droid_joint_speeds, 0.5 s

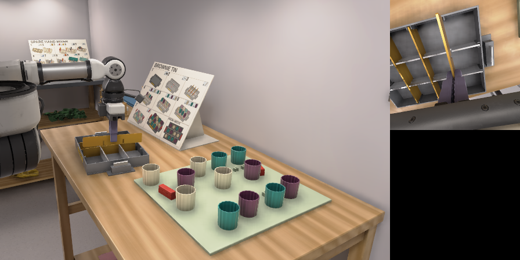R joints -100 99 86 108 80 94 -1, 561 342 87, -5 0 -100, -12 -99 0, 2. Torso joints 578. Base. Camera 218 -647 467, 53 79 -32, 84 -55 3

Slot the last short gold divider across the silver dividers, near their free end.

[0.00, -0.03, 0.04, 0.01, 0.04, -0.03, 0.00, 1.00, 0.001, 0.000, 0.000, 0.000]
